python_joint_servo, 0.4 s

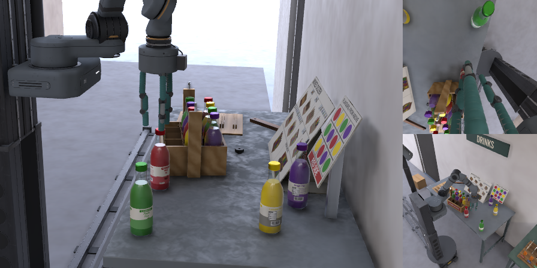R joints -19 72 26 111 -13 52 -33, 413 -218 234, -1 1 -100, -56 -83 -1, 50. Torso joints 821. Base. Camera 660 -1590 660, -9 95 -31, 99 11 3
arm.servo_j([-0.336, 1.260, 0.449, 1.932, -0.233, 0.903, -0.575])
arm.gripper.move(0.050)
torso.move(0.821)
base.move(0.000, 0.000, 0.000)

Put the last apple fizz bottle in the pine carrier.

arm.servo_j([-0.080, 1.146, 0.603, 1.690, -0.263, 0.997, -0.740])
